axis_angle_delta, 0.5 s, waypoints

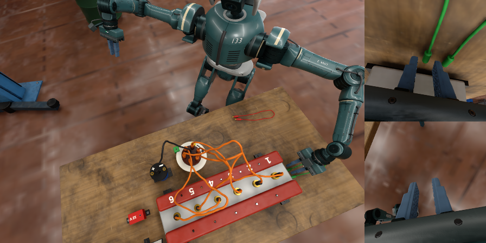R 388 -471 1099, 38 1 -92, 0 -100 -1, 23. L 414 545 829, 41 -34 -84, 64 77 1, 25. Base. Camera 784 215 1711, -34 -27 -90, -51 86 -7

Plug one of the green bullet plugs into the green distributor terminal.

right position: 0.0 0.0 0.0
left position: 0.0 0.0 -1.3; rotation: 0.92 0.11 0.37 0.1
base: 0.0 0.0 0.0
